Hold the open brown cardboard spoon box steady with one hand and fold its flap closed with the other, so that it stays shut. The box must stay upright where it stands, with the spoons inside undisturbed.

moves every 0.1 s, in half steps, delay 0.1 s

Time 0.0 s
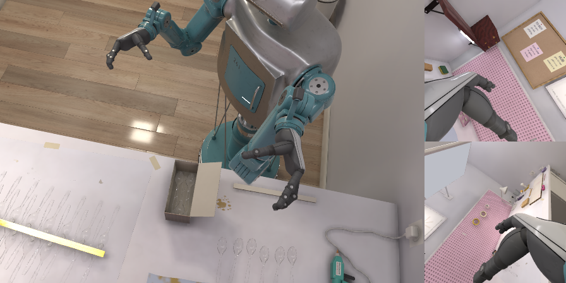C564 R450730425516484403402509482096t515488623i521606624m504606625e493799505 L534677311420484442444482581096t515512623i521394624m504394625e540750350

hold
R500494500e493490516 L501494501e482492519
R501478501e483468537 L503478503e457472553
R501462504e479446547 L501460504e446450576
R500454503e481436543 L501452501e449436581
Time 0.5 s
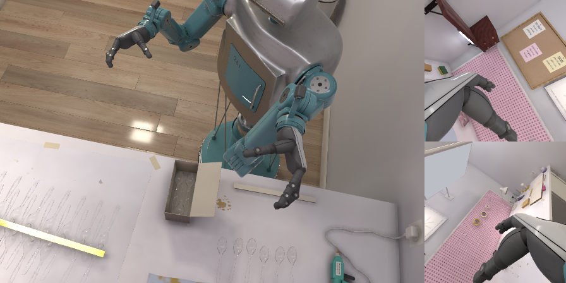C564 R450727425516484403402509482096t515488623i521606624m504606625e491796508 L534673312420484442445482581096t515512623i521394624m504394625e536747355

R500454500e485438536 L501454499e457434578
R500462497e492442531 L497464497e467442574
R499478499e497458528 L496478499e472456568
Re497480520 L497494500e478474551
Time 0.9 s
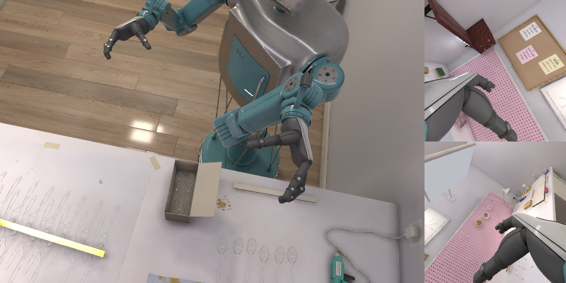C564 R450718425516484403402509482096t515488623i521606624m504606625e488783516 L534664311420484442445482581096t515512623i521394624m504394625e527733371

Le489492523
hold
L500498497
hold
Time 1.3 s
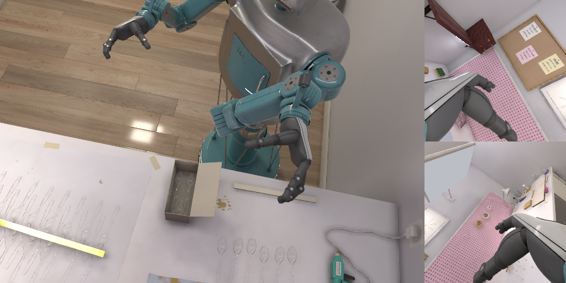C564 R450718425516484403402509482096t515488623i521606624m504606625e487780518 L534664311420484442444482581096t515512623i521394624m504394625e524730377

hold
R499500499t500497499i500504498m500501499
Rt499490495i500512494m500508496
Rt499483490i500518489m500515491
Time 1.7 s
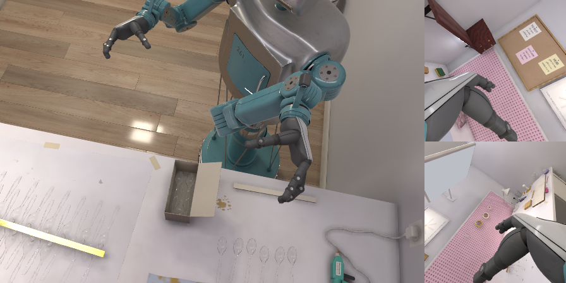C564 R450718425516484403402509482096t515487623i521606624m504607625e487780518 L534664311420484442444482581096t515512623i521394624m504394625e524730377

Rt502480487i500520486m500516489
Rt502485488i500517487m500516488
Rt500491492i500510490m500511491
Rt501496496i500505494m500507494
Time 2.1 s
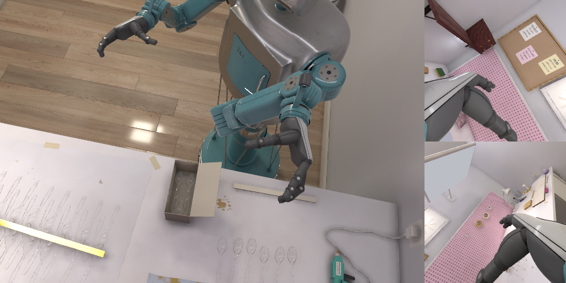C564 R450718425516484403402509482096t516466609i521627611m504626612e487780518 L534664311420484442444482581096t515512623i521394624m504394625e524730377

Rt497499498
R501500499t500502501i500495504m500497502 L500502500
R514500480500494494500t499508506i500489509m500491508 L496514499500504497500e507514490
R529502459498486487500t501512510i500488510m500488510 L491528497500510492500e517532474
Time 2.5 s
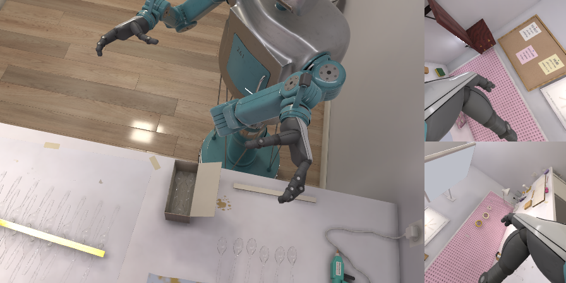C564 R450718425517484403402509482096t515465607i521627609m504628610e487780518 L534664311420484442445482581096t515512623i521394624m504394625e524730377

R546504436498480482500i500494505m500493506 L489546492498516487500e531550460
R560502422501474479500i500496503m500495504 L487558490497518483500e542564454
R568504419504472479500t500500499i500495502m500498500 L489566492498520482500e549572453
R573506423507474479500t500494495i500498501m500498501 L490570493498522482500e558572456
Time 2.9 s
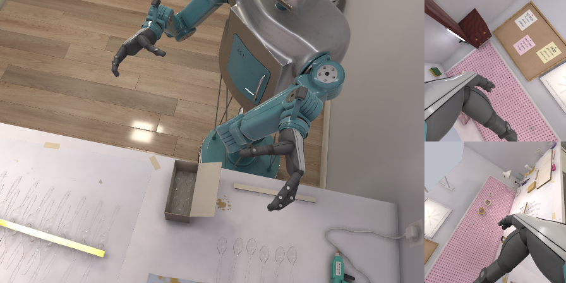C564 R461718411530480407408522466096t515476617i521618617m504619618e486781508 L531675310413492452453489587096t515512623i521394624m504394625e530740370

R578506426508474480500t500499499 L491572494498522482500e565574463
R583506430508474483500t500503502i500499500 L494572494498520482500e572574470
R586510435511476486500t500512506i500492503m500496501e488484452 L499574496498520484500e578574475
R587514440515478487500t500501500i500501499m500500501e474476464 L500576497498520484500e583572481
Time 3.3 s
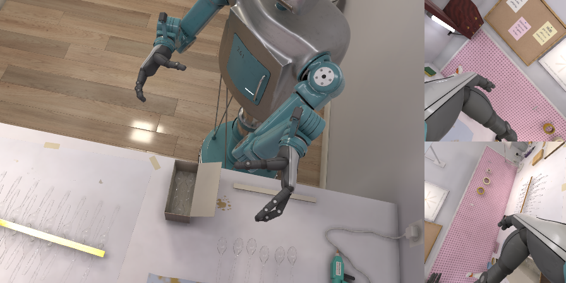C564 R479720395544480412420537452096t515476616i521615618m504617619e486780493 L529691310406503465465495594096t515512623i521394624m504394625e544756362

R587520445517478489500t500499500i500503499m500501500e461466471 L501576499498520484500e589568489
R591524450518480490500e466464469 L503574500498518484500e593564496
R591528455520482494500e469462466 L506574503498518484500e592558506
R593534459521482496500e467454465 L507574504498518484500e572550520
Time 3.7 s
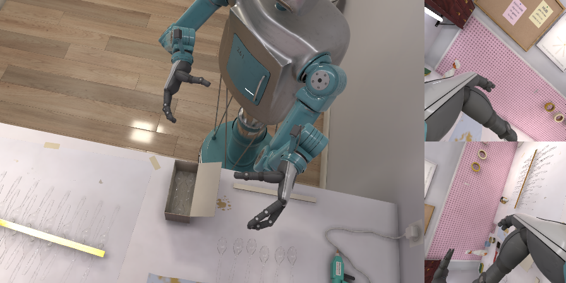C564 R499724384556487418432549446096t515477617i521617618m504618619e480774485 L529707310403514478478500598096t515512623i521394624m504394625e562771360

R590542465524484498500e464448465 L509574506498518484500
R587550471527486501500e468446461 L509574508500518486500
R583558478527488504500e488462455 L510574510500516486500e567538535
R579566485530492507500 L510574513498516487500e578536535
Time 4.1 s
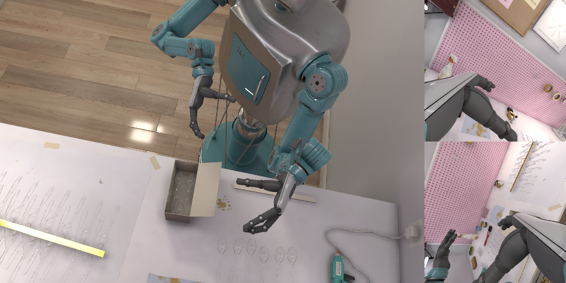C564 R518734377564501423438559449096t515476617i521617618m504618619e474764477 L531724312403524491491502600096t515512623i521394624m504394625e575781366

R571576491531496511500 L511574514498516487500
R561582495531498517500 L511572517500516486500
R542588502530502521500e507482467 L512572520498516484500e553520543
R527592507529506522500e501480473 L512572520497516486500e573516540
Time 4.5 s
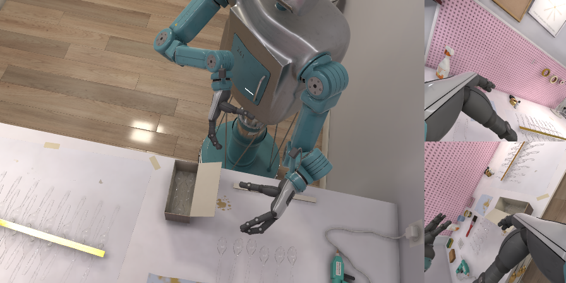C564 R532752375565523427433563461096t515476617i521617618m504618619e477762468 L534740316406534502503503600096t515512623i521394624m504394625e589787374

R506592511526510525500 L512570523498516487500e573512540
R490588516523512528500e501490487 L512570525500516486500
R472580517519514529500e490478490 L510570527500516486500e550504540
R458572517514516531500e483470492 L509570528498516487500e565498536
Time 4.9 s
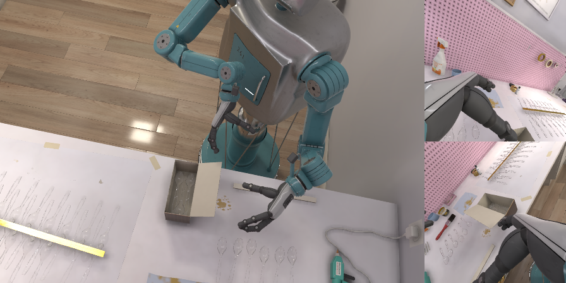C564 R532772378552547429419555477096t515476617i521617618m504618619e478759464 L536755321411543512515504599096t515512623i521394624m504394625e603790383

R445562516513516532500e480466495 L509568528498516487500e563494533
R434552516510518532500e479464496 L510568530498516484500
R424542515506518534500e476458496 L507568532498516484500
R418534515503518534500e474450495 L505566532500516486500
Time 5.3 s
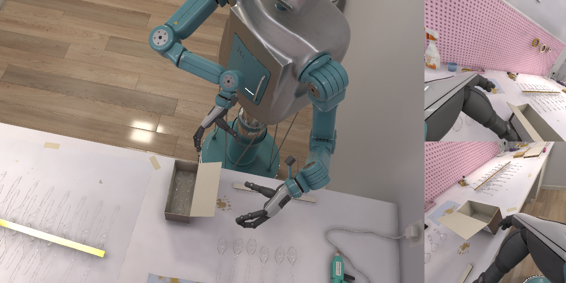C564 R519785382530563428407535492096t515476617i521617618m504618619e474753463 L539770328418552521527503596096t515512623i521394624m504394625e614789391

R421522515500516531500e477454497 L503562531498514487500e545488519
R425512514499514527500e482456496 L503556528498514487500e551482511
R438504509499512521500e486458494 L503544523498512490500e534488508
R453500508499508516500e491464492 L502530516500508494500e516494507
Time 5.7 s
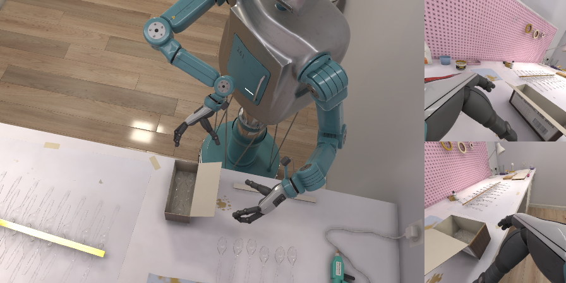C564 R501790384507567426401514503096t515476617i521617618m504618619e469743462 L540783334425560529537501593096t515512623i521394624m504394625e623787395

R476500505500504508500e497480494 L500518508500504497500
R492500500
hold
hold
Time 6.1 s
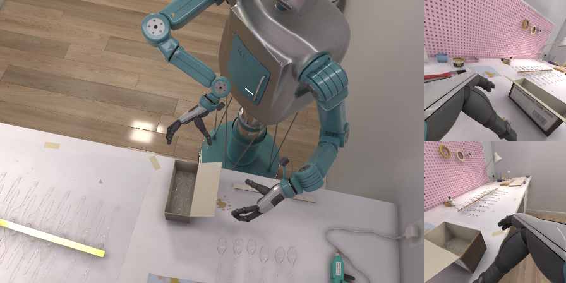C564 R496790385502567425401509505096t515476617i521617618m504618619e468738462 L540786336427561531540501592096t515512623i521394624m504394625e625786397

R500516480 L496502501
R498532459t500503501i500497502m500497502e522508474 L493504501
R497542443500502500500t500506503i500495503m500494503e531510466 L489508500
R495544442i500495503m500494503e534514466 L486512500
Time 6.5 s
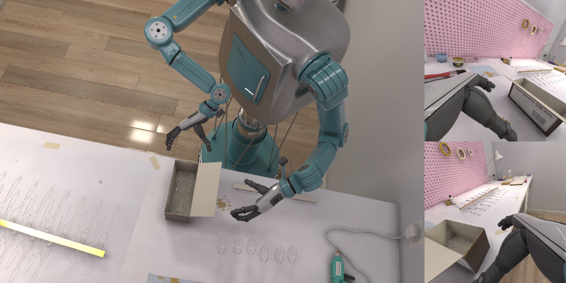C564 R496794379502567426401509506096t515478618i521616619m504616620e470739459 L539787336427561531539500592096t515512623i521394624m504394625e625787397

R494542449i500495503m500495503e531516471 L484512502
R494536458i500495503m500496503e528514477 L486510503
R497528469i500495503m500496503 L486510503
R498518479t500504502i500495503m500495502 L484508502
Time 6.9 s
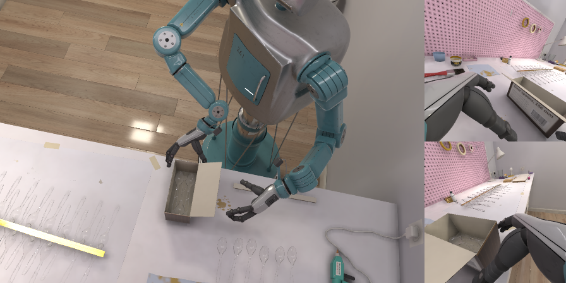C564 R495803369501567426401509506096t515482620i521609622m504610624e476742453 L536789337427561531540500592096t515512623i521394624m504394625e622788397

R498508490t500504502i500495502m500494501 L484508502
Rt500504503i500494502m500494501 L483508503
Rt500504502i500495501m500495500 L484508504
Rt500505502i500497500m500495500 L484508504e501500490
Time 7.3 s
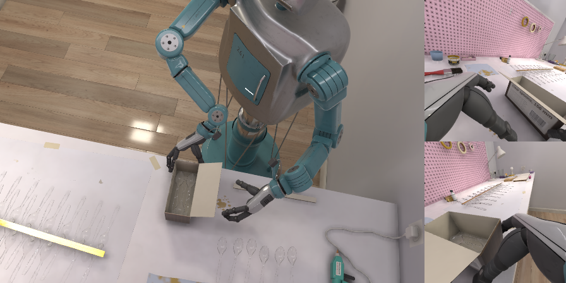C564 R495804367501567425401509506096t515486622i521601626m504603625e478743452 L532791337427561531540500592096t515512623i521394624m504394625e620788397

Rt500505502m500495500 L483506503e507496484
Rt500505501m500495500 L483504503e506496486
Rt499500500i501508498m500495500 L484502504
R500502500t500498499m500495500 L487502504
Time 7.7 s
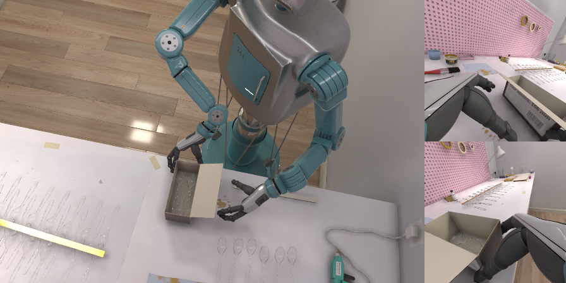C564 R495804367501567425401509506091t515491624i521596627m504597625e478743452 L529792338427561531540500592096t515512623i521394624m504394625e621788395

Rm500495500 L490502502
Ri500503499m500495500 L492500500
Rm500495500 L496500501
Rm500495500
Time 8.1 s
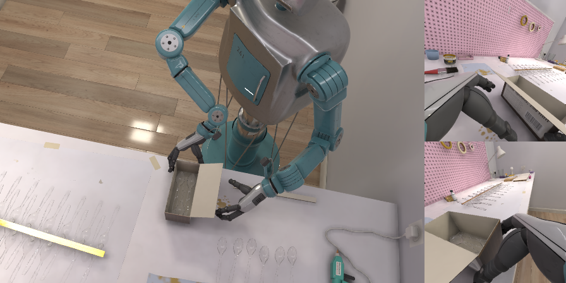C564 R495804367501567425401509506094t515488623i521604625m504591625e478743452 L527792338427561531539500592096t515512623i521394624m504394625e619789395

Rm500495500
Rm500495500 L500500500
Rt500507502m500499500
Rt500512503i500497501 L493490499500502497500
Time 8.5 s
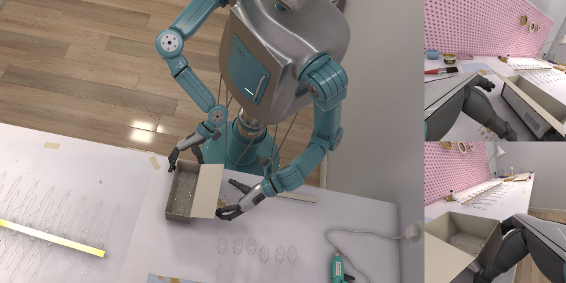C564 R495804367501567425401509506092t515488623i521604625m504587625e478743452 L527793338427561531539500592096t515512623i521394624m504394625e619789395

Rt500515504i500495502m500499500 L483474495500506497500
Rt500511502m500496499 L470456493497506497500
Rt500507501m500494499 L462446499497504497500
L453444508499504496500
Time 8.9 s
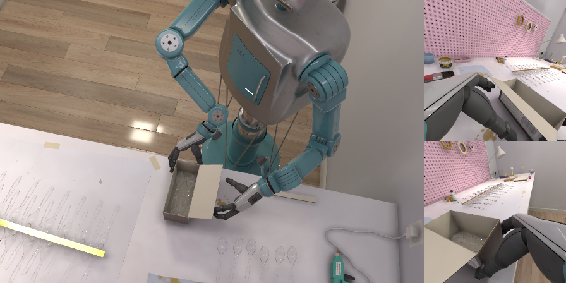C564 R495804367501567425401509506084t516495625i521599626m504591625e478743452 L522786338430563533542501591096t515512623i521394624m504394625e616789390

Rt499505501m500493500 L446450512499502493500
Rt499506501m500493500 L438462512496500493500
L432478512496500493500
L429496515497500494500
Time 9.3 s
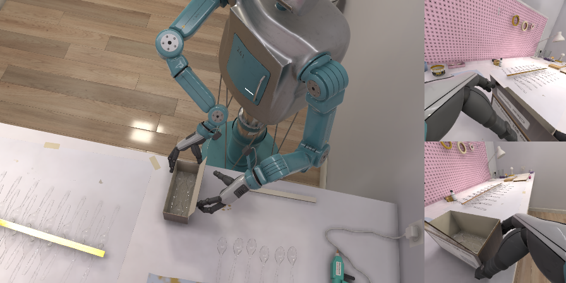C564 R495804367501567425401509506084t516495625i521598626m504590625e478743452 L510777340433567532543500590096t515512623i521394624m504394625e604789380

L431512513497500494500
L438524512497500494500
L449532509497500494500
L465536507497500494500
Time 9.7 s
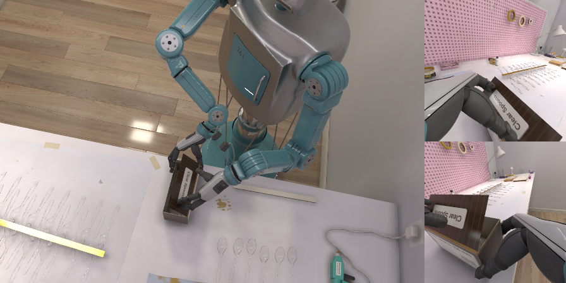C564 R495804367501567425401509506084t516495625i521598626m504590625e478743452 L497780343436571531544500590096t515512623i521394624m504394625e592789378

L477532506
Rt498506501 L487522502499500499500
hold
L500502500
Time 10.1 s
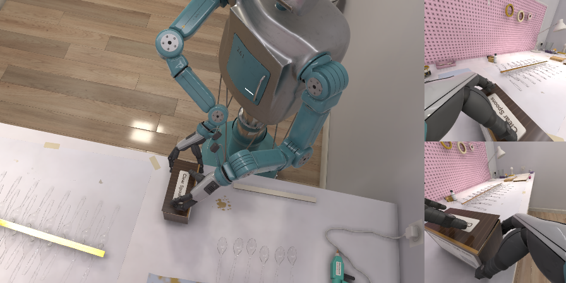C564 R495804367501567425401509506084t515495625i521598626m504590625e478743452 L492786343438573530544500590096t515512623i521394624m504394625e589789380

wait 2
L500500500
L500504500
L500506500
L500508500
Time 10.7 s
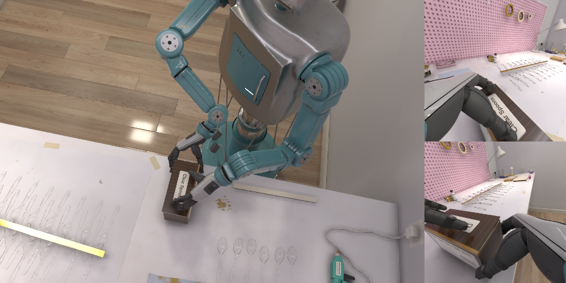C564 R495804367501567425401509506084t515495625i521598626m504590625e478743452 L492787344438573530544500590096t515512623i521394624m504394625e589790380

L500508500
L500510500
L500512500
L500500500
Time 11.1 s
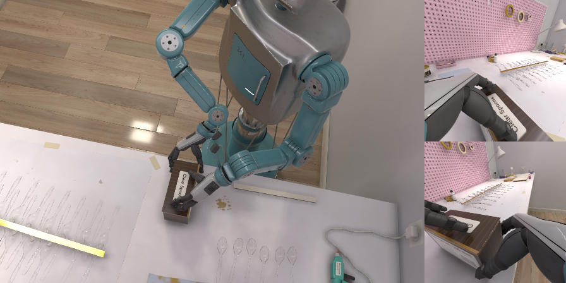C564 R495804367501567425401509506084t515495625i521598626m504590625e478743452 L492787343437572529544501590096t515512623i521394624m506394625e590790381

Lm498500500
Lm497500500
L500500500
hold
Lm499500501
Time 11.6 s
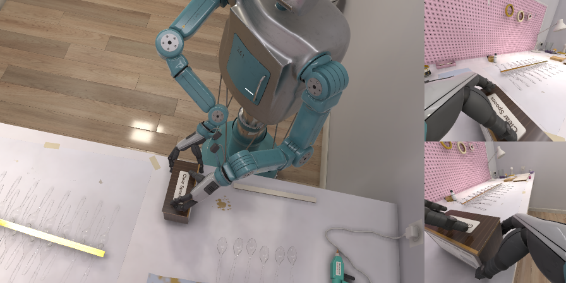C564 R495804367501567425401509506084t515495625i521598626m504590625e478743452 L492787344438572530544501590096t515512623i521394624m504393625e589790380

Rt499503500m500496500 L500496500
Rt500501500m500499500 L501484499
Rt500499500i500501500m500501500 L504468496
Rt500498500i500502499m500502500 L508454494m501500500
Rt500498500i500503499m500502500 L515446493
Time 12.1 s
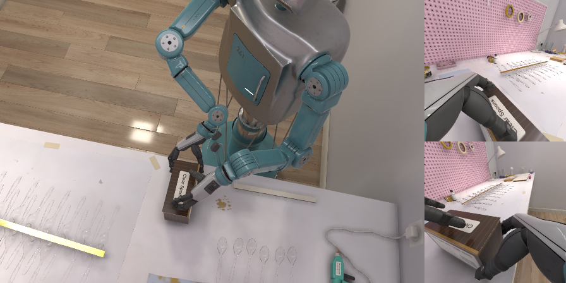C564 R495804367501567425401509506086t515494624i521599626m504591625e478743452 L493784343438573530544500590096t515512623i521394624m503393626e588789379

Rt500498500i500503499m500503500 L524444490m501500499
R500498503t500493498i500513495m500511500 L528444486
R500492508t500488494i500518491m500520496 L532448484
R502478521t500486493i500519490m500521494 L537450483
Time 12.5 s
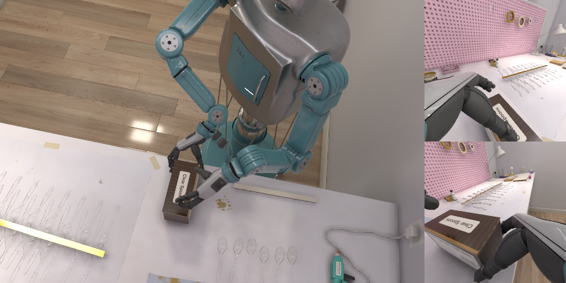C564 R495804367501567425401509506093t515490624i521601626m504596625e478743452 L497772341438573530544500590096t515512623i521394624m504394625e587787373

R506458540t500490495i500511493m500514494 L538452481
R509440551t500495497i500504497 L538454481
R509428556i500499501 L539460483
R508420555i500498501 L538464481
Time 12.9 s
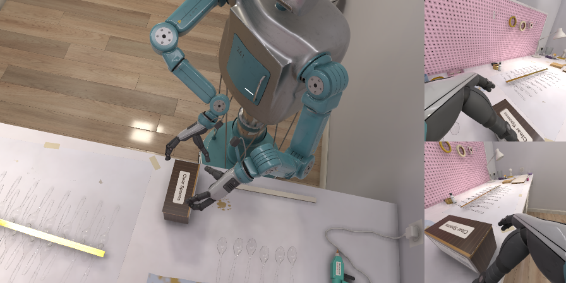C564 R496796375501567425401509506096t515477618i521618617m504616619e473739455 L505762337438572530544500590096t515512623i521394624m504393625e588784367

R508416552 L534468483
R506422542 L530474487
R505438530 L523480488
R503458520e492470506 L515488493
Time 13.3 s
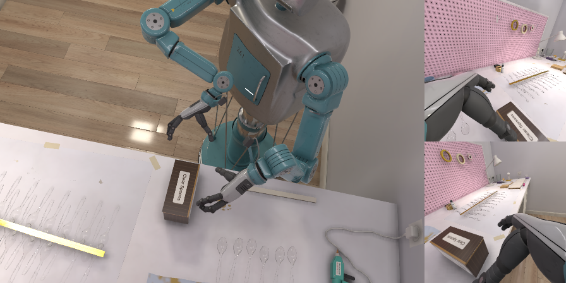C564 R497779386501567425401509506096t515477617i521616618m504617619e467730460 L513755334438572530544500590096t515512623i521394624m504393625e590781362

R500480508e497480500
hold
hold
hold
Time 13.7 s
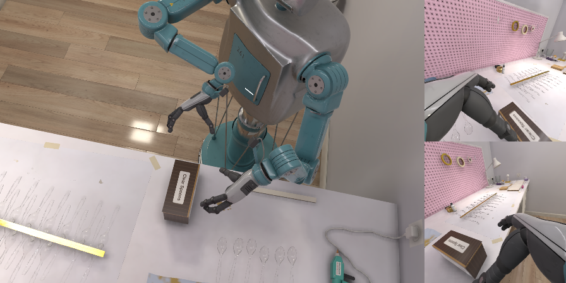C564 R498774388501567425401509506096t515477617i521616618m504617619e465726461 L515753333438572530544500590096t515512623i521394624m504393625e590780360

hold
hold
hold
hold
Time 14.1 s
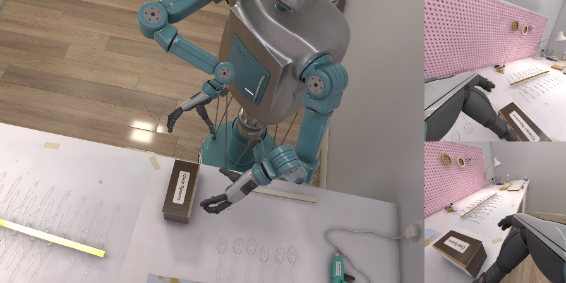C564 R498774388501567425401509506096t515477617i521616618m504617619e465726461 L515753333438573530544500590096t515512623i521394624m504393625e590780360

hold
hold
hold
hold
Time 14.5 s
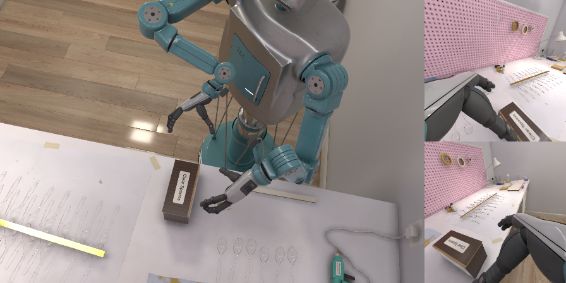C564 R498774388501567425401509506096t515477617i521616618m504617619e465726461 L515753333438573530544500590096t515512623i521394624m504393625e590780360

done
